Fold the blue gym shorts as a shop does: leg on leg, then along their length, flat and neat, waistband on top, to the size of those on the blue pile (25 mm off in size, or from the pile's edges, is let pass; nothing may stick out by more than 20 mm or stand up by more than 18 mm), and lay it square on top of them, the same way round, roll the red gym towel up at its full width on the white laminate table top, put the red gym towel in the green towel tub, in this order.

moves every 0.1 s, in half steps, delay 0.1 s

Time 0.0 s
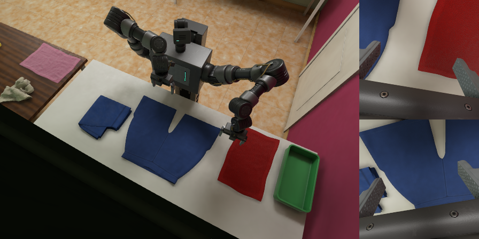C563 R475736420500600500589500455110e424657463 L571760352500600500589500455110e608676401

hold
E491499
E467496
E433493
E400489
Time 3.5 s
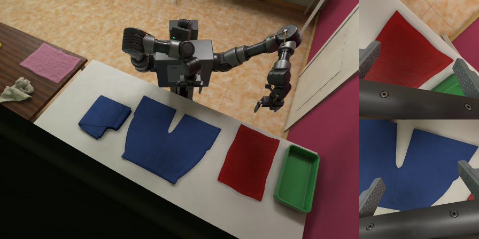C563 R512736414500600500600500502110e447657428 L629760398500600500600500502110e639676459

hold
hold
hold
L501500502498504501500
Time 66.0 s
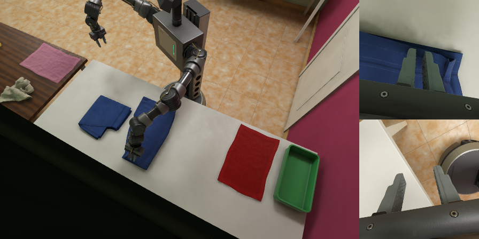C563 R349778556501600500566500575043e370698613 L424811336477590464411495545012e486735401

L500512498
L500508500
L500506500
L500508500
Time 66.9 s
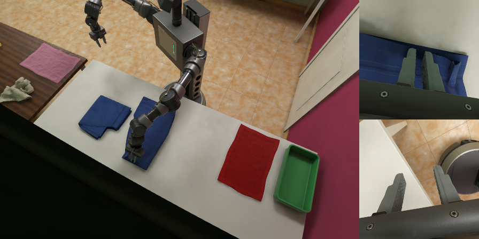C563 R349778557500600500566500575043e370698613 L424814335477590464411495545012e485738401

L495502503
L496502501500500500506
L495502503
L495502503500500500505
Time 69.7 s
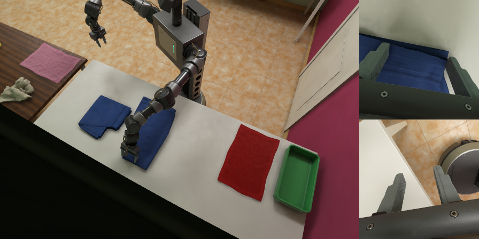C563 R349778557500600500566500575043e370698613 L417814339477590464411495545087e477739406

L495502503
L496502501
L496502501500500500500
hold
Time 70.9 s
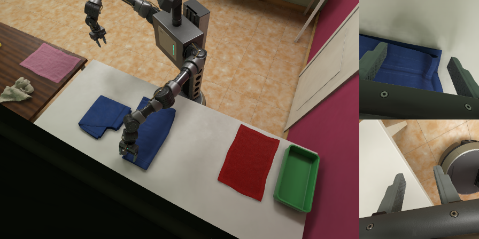C563 R349778557501600500566500575043e370698613 L415809340476590464411495545092e477736406

L514486493501500494500
L525494490503500488500
L530502487504498485500e454518534
L526498488502500486500e456526536
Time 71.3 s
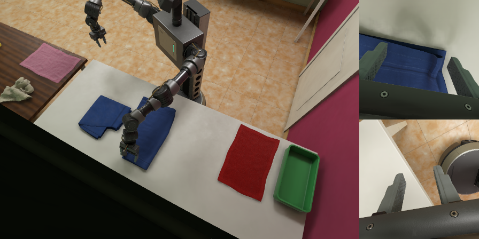C563 R349778556500600500566500575043e370698613 L420807338482592466410499544092e472737409

L514498493500500492500
L504508499
L502516500
L500518500
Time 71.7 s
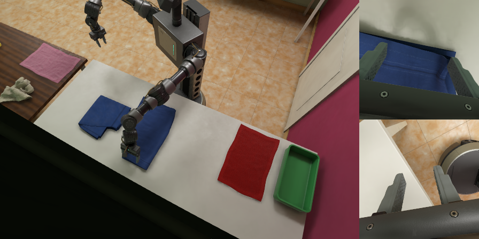C563 R349778557501600500566500575043e370698613 L421808337486593466411503545092e469740412

L498516500
L498516500
L500516502
L500516502
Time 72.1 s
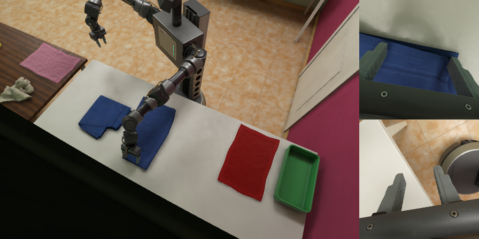C563 R349778557501600500566500575043e370698613 L421812337486593466410503544092e468742413

L500516500
L500514500
L500510502
L500506500
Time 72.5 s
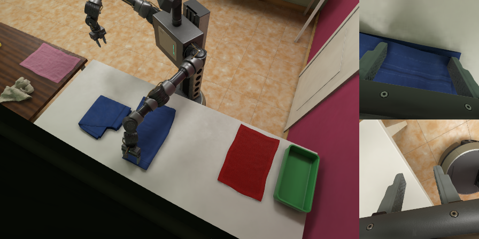C563 R349778557501600500566500575043e370698613 L421814337485593466410502544092e468744413

L500504500
hold
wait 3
L500502500
L501490502
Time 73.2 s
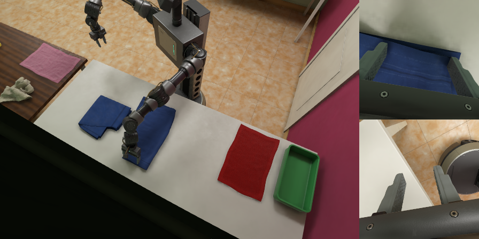C563 R349778557501600500566500575043e370698613 L421814337485593466410502545092e468744413

L503478505
L505468505e507474496
L504466507
L504466509
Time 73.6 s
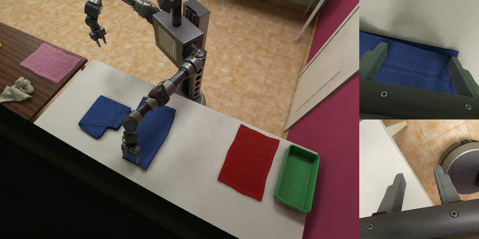C563 R349778556501600500566500575043e370698613 L421810338485593466410503544092e470739411

L504468507
L503480503
L502492500
hold
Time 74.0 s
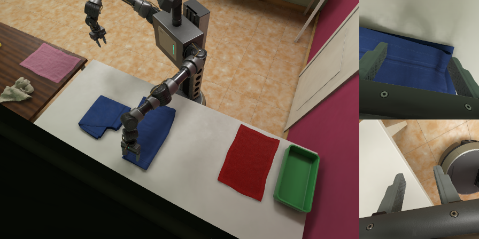C563 R349778556500600500566500575043e370698613 L422805339486593466411503545092e472735409

hold
hold
R506500491500502500503 L500496508500508498500
R513502481500504500500e502488484 L500490516501514496500
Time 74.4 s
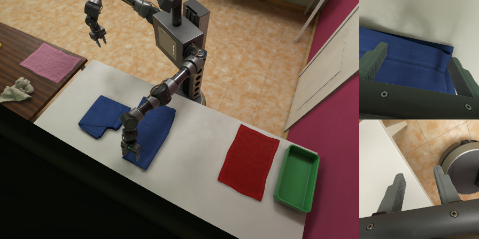C563 R349778556501600500566500575043e370698613 L422804339486593466411503545092e473735409

R517502473500506500500 L499486518499520496500
R520500472500506500500 L501486521499522496497
R520502472500506500500 L500484523499522496500
R520502470500506500500 L497484526501524496500
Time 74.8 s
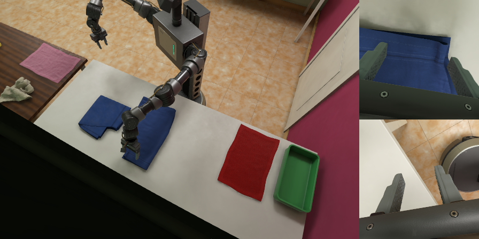C563 R353778551500600500569500573046e370696608 L422802343484593467418506557089e480729405

R521504466500508500500 L497484528501526496500
R524504463500508500503 L499486529500528494500
R526502461500508500500 L499484529500530494500
R526502461500508500500 L498486532501532494497
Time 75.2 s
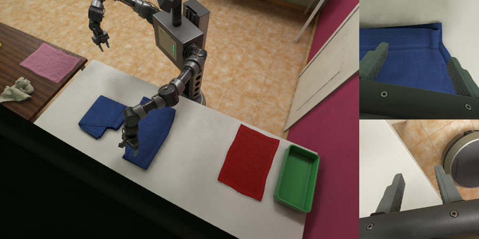C563 R357779544500600500572500569048e369696602 L421799349482594470430509571089e485725402

R527504459500508500500 L500484533501532494500
R527504457498508500500e501492463 L500484533500532494500
R530502456498510500500 L497486534500534492500
R530502456500510500500 L499486537500536492497
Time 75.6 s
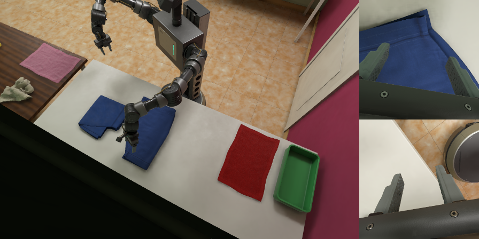C563 R363780536500600500576500564049e369694594 L421796356479594475449512585086e489721401

R530504454500510500503 L498486539500536492500
R531504452500510500500 L499484537500536494500
R531504450500510500500 L497486536500536494500
R531504450500510500500 L496486538500538492497
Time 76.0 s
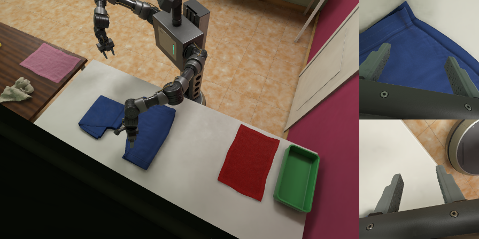C563 R369780526500600500581500559052e369694584 L421793363479596480473514595083e491718401

R531504450500512500500 L496486540500540492500
R531504452498512500500 L496488540500538492500
R533504451498510500500e511496451 L498488541500538492500
R534504449500510500503 L498488541500540492497
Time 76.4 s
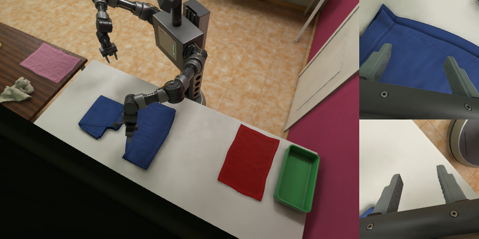C563 R374781517500600500585500553052e370695576 L420790370479597484497515599080e492715402

R533502451500510500500 L498490539500540492500
R533504451500512500503 L498490539500538492500
R533504451500512500500 L498490541500538492500
R533504451500510500500 L498490541500538492497
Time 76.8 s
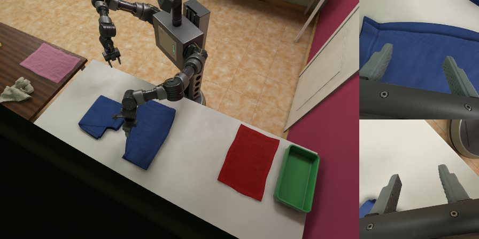C563 R382782505500600500589500545057e373694562 L419788379481598490529515595077e490711404

R533504451498510500500 L498492539500538492500
R531504450498510500500 L498492539500538492500
R531504452500510500500 L498494539500538492500
R531504452500510500503e525500451 L496494538500538494497
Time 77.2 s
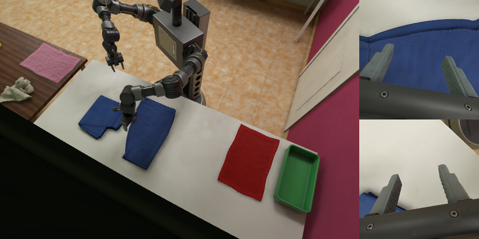C563 R389783495500600500592500538057e377696552 L419786387485599494554513583074e488708406

R531504452500510500500 L497494536500536494500
R530502454500510500500 L499494535500534492500
R530502456500510500500 L499496537500534492500
R527504457498510500500 L497498536500534494497
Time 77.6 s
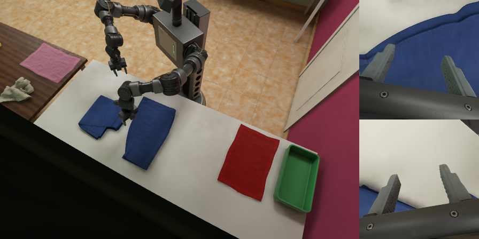C563 R394784487500600500595500532060e381696545 L419785394489599497572510569071e486706408

R527504459498510500500 L497498534500532494500
R527504459500508500500 L498498532500532494500
R526502461500508500503 L498498531500530494500
R524502463500508500500 L499500529501528494500
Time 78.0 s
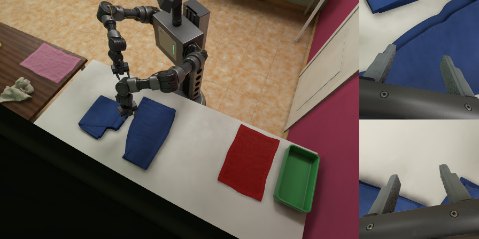C563 R400785478500600500597500526060e386698536 L418785401493600499586507550068e483704410

R523502467500508500500 L499500527501526494500
R521504468500506500500 L497500526500526494497
R520504470500506502500 L498502524499524496500
R518502471500506502500e525502475 L498502524499522496500
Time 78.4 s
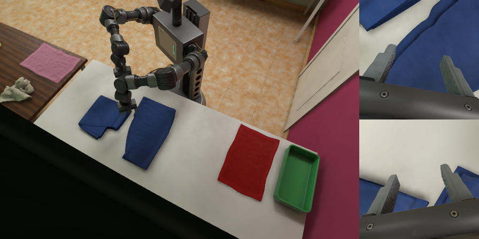C563 R405785471501600501598499521063e391700529 L418785406497600500595503532065e480702413

R517502473498506500500e524498479 L499502520501520496500
R514500477498506500500e519500482 L499502518501518496500
R509500488
hold
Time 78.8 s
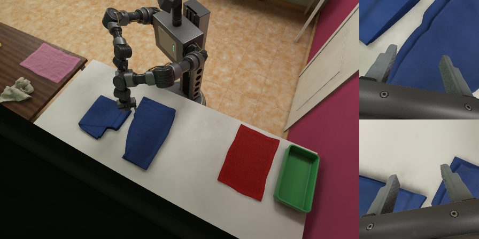C563 R408786466500600500599500516063e396700525 L417786411500600500598500518065e478701415

L502500500500500500500
hold
L500500500
B500500496
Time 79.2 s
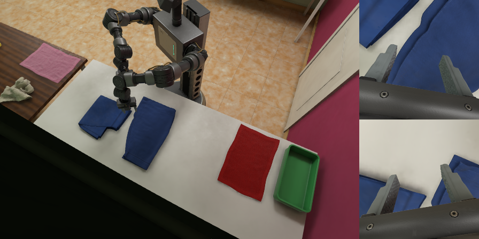C563 R409786465500600500599500516063e396700524 L418786411500600500599500516065e478701415

R500500500 B500500486
L500500502 B500500472
R497500503 L497500505 B500500458
B500500446
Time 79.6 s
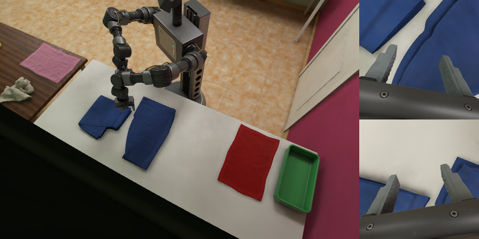C563 R406786469500600500599500512063e395700529 L412786414500600501599500512065e473701417

B500500436
L498498502 B500500430
R500500502 L498498502498502500500 B500500428
B500500429
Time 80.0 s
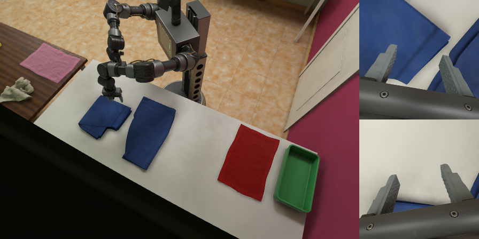C563 R391786492500600500600500491063e393700556 L385786438500600500600500491065e442701429

L502500500500500500500 B500500432
L502500500 B500500437
B500500446
B500500458
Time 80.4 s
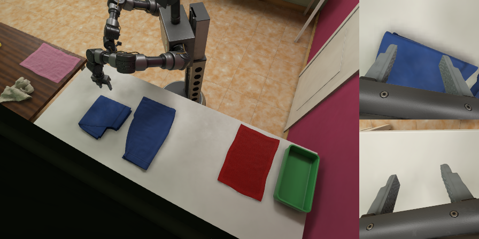C563 R382786513500600500596500473063e396700573 L368786461500600500596500473065e424701439

R502498498 L502500498 B500500473
L503500495 B500500487
L504500493 B503500496
R501500496 B512500501
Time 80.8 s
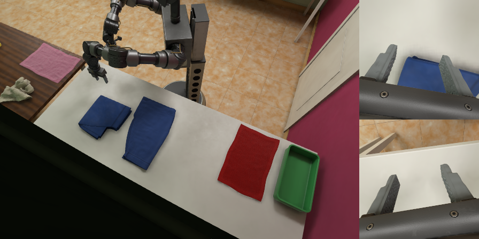C563 R380786525500600499593500464063e399700582 L360786474500600500593500464065e415701447

B522500501
B533500501
B542500500
B551500500
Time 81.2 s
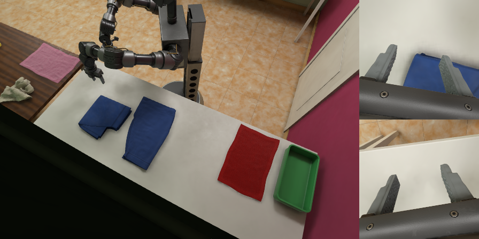C563 R369786523500600500593500464063e385700580 L350786472500600500593500464065e401701445

B556500500
B562500501
B565500501
L498500501 B568500501
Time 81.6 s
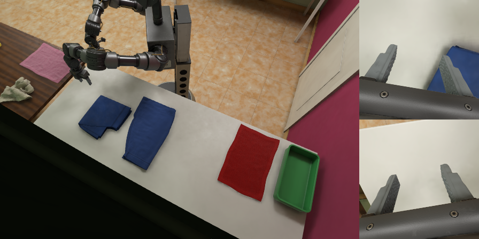C563 R344786520500600500594500465063e359700577 L325786469500600500593500464065e375701442

B567500500
B566500500
B562500500
B556500500
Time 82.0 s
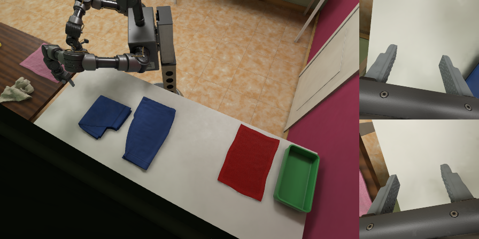C563 R315786517500600500594500465063e330700574 L296786466500600500593500464065e347701439

B550500500
B542500501
B533500501
B523500500
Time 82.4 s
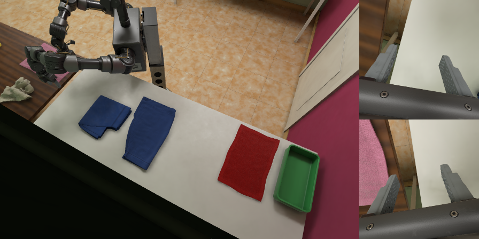C563 R294786514500600500594500465063e312700572 L275786463500600500593500464065e329701437

B511500500
B503500501
B500500506
B499500514
